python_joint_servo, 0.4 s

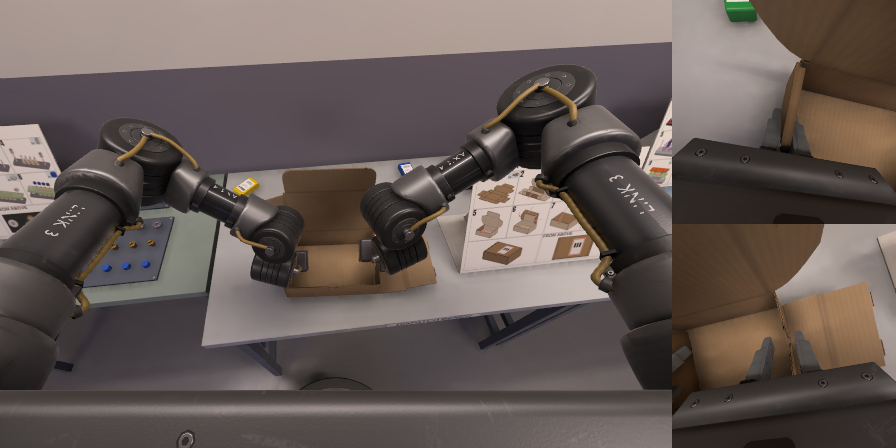R joints 90 6 -123 120 -73 -43 24, 463 -103 96, 48 2 -88, 3 -100 0, 30. L joints 80 9 -125 110 -69 -53 17, 477 123 31, 53 3 -85, 5 -100 0, 9. Torso joints 852. Base. Head 0 54. Camera 120 0 688, 58 0 -81, 0 -100 0
right.servo_j([1.564, 0.109, -2.143, 2.094, -1.266, -0.753, 0.412])
right.gripper.move(0.030)
left.servo_j([1.389, 0.155, -2.175, 1.924, -1.199, -0.919, 0.302])
left.gripper.move(0.009)
torso.move(0.852)
base.move(0.000, 0.000, 0.000)
head.move(0.000, 0.951)

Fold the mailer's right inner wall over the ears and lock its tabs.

right.servo_j([1.588, 0.388, -2.179, 2.210, -1.155, -0.882, 0.172])
left.servo_j([1.381, 0.219, -2.220, 1.950, -1.148, -1.003, 0.265])
left.gripper.move(0.008)
torso.move(0.851)
base.move(0.000, 0.000, -0.001)
